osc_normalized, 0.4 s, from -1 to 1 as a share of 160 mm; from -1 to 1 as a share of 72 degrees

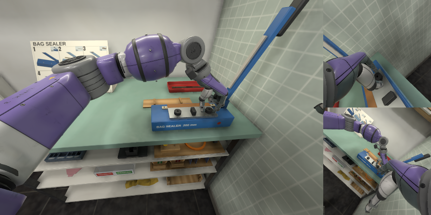R 338 -152 261, 0 0 -100, 80 60 -1, 96, tips 15 -12 123, 21 106 124, 4 106 125, -13 107 122. L 579 -15 81, 0 1 -100, -28 96 1, 13, tips 15 -27 124, 16 -67 126, 6 -43 66, -10 -42 58. Base. Head 22 37. Camera 215 32 334, 74 30 -61, 37 -93 0

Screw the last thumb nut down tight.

[0.000, 0.000, 0.000, 0.000, 0.000, 0.000, -1.00, 0.000, 0.000, 0.000, 0.000, 0.000, 0.000, 0.000, 0.000, 0.000, 0.000, 0.000, 0.000, 0.000, 0.000, -0.001, 0.001, 0.004, 0.582, 0.60, 0.002, 0.017, 0.000, 0.001, -0.020, 0.000, 0.000, 0.003, 0.019, 0.000, 0.005, 0.020, 0.000, 0.000, 0.000, 0.000, 0.000]
